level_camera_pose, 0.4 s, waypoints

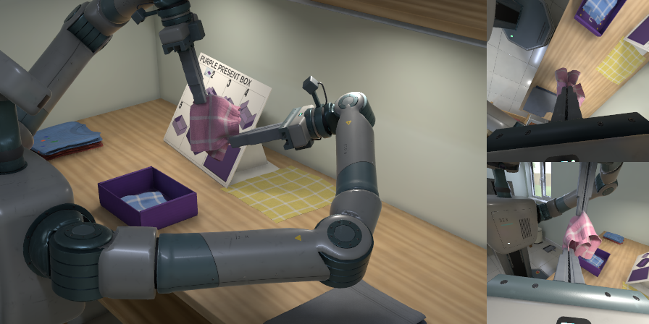R -34 640 1542, -92 30 27, 29 3 96, 2. L -109 557 1589, 23 97 -6, 22 0 97, 2. Base. Camera 1754, -1 41 91, 100 3 0
R492660636408530527529503596002 L473639647523597494522500597002 B500500500

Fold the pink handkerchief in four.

R495651630419546536542503591000 L473639647523597494522500597012
